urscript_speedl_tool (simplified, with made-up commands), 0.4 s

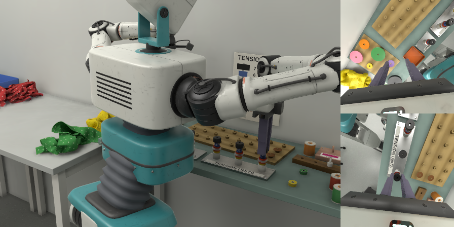R 289 503 1130, 0 100 0, 50 0 87, 25. L -12 434 1421, 0 100 -1, 23 -1 -97, 60. Base. Camera 585, 0 33 95, 100 0 0

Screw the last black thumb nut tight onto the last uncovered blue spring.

right: speedl(in_tool([0.000, 0.000, 0.000, 0.00, 0.00, 1.13]), a=5)
right: rq_move(186)
left: speedl(in_tool([0.000, 0.000, 0.000, 0.00, 0.00, 0.00]), a=5)
left: rq_move(136)
set_base([0.000, 0.000, 0.000])
